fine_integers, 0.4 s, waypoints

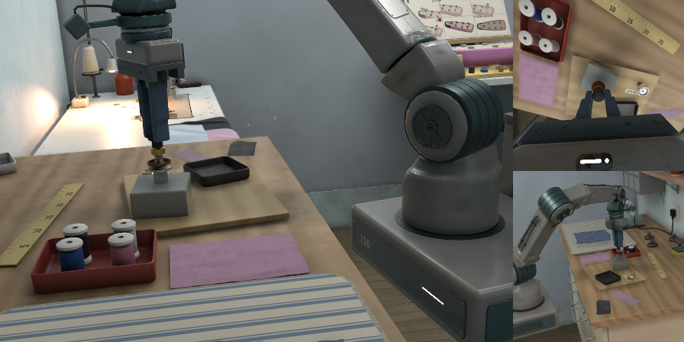R 500 -33 122, -1 -1 -100, 26 -97 0, 21. Camera 609 788 310, -27 -91 -30, -95 30 -5
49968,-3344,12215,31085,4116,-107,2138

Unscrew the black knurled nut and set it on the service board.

50026,-3232,12441,31105,-3860,-101,3638
